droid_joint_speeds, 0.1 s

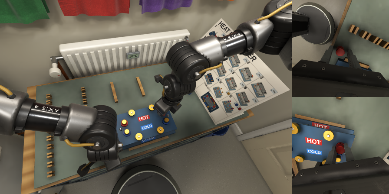R joints 87 17 -111 110 -71 -10 157, 438 -128 106, 0 0 -100, 41 -91 0, 25. L joints 81 10 -124 118 -61 -24 -67, 345 117 33, 0 0 -100, 99 17 0, 46. Torso joints 818. Base. Camera 267 73 638, 42 -25 -87, -32 -94 12

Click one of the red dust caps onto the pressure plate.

[0.00, 0.00, 0.00, 0.00, 0.00, 0.00, 0.00, 0.68, 0.00, 0.00, 0.00, 0.00, 0.00, 0.00, 0.00, 0.95, 0.000, 0.000, 0.000, 0.00]
